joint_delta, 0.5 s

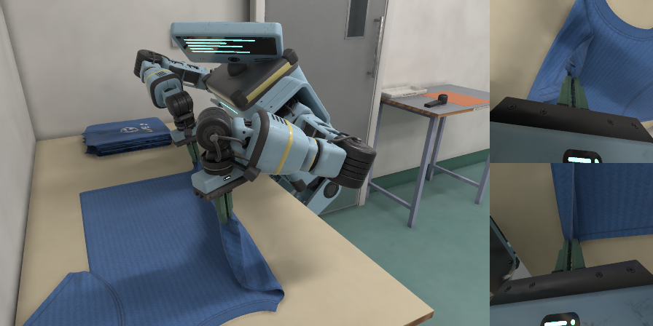R joints 143 11 -103 119 -65 71 6, 313 3 61, -21 -1 -98, 97 6 -22, 4. L joints 86 87 -34 105 97 -113 -53, 391 518 139, -10 -3 -99, 95 31 -10, 4. Torso joints 294. Base. Camera 619 1161 572, -36 -84 -41, -92 40 0

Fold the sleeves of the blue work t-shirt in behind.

R503497503520498492522496 L499502500501501501499502 B512501500
